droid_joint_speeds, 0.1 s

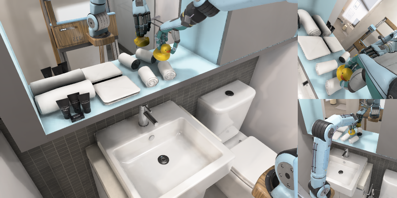R joints 20 10 17 102 33 32 -54, 802 -34 1299, 14 2 -99, 89 44 13, 41, tips 15 18 124, 21 72 126, 4 75 125, -12 67 122, -28 69 109. Torso joints 723. Camera 168 461 1673, 66 -43 -62, -55 -84 0

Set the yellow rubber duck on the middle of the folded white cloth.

[-0.19, 0.20, 0.24, -0.24, -0.01, 0.20, -0.24, 0.73, 0.000, 0.000, 0.000, 0.000, 0.000, 0.000, 0.000, 0.000, 0.000, 0.000, 0.000, 0.000, 0.000, 0.000, 0.000, 0.000]
